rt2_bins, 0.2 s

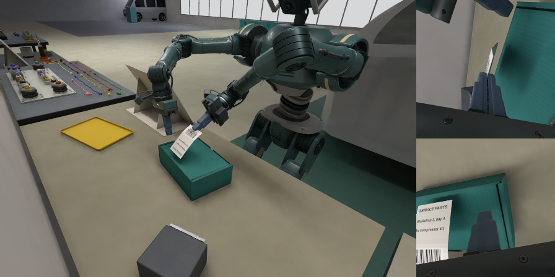R 540 -106 143, 0 24 -97, -2 -97 -24, 0. L 479 -8 185, 86 2 -51, -51 0 -86, 0. Base. Camera 857 576 554, -51 -69 -51, -82 58 3

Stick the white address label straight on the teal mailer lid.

0 128 128 128 128 128 128 255 122 119 128 128 127 124 255 128 128 128
